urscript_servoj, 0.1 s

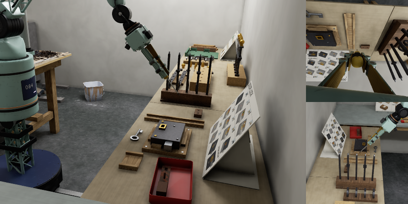R joints 1 37 118 -11 -13 16, 910 -1 1005, 63 3 -78, 6 99 9, 31. Torso joints 150. Base. Camera 1167 -1349 1362, -20 91 -35, 97 23 4
servoj([0.0182, 0.6407, 2.0533, -0.1988, -0.2346, 0.2854])
rq_move(211)
set_torso([0.150])
set_base([0.000, 0.000, 0.0000])

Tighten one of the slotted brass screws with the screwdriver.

servoj([0.0347, 0.6479, 1.9425, -0.2740, -0.0003, 0.3923])
rq_move(254)
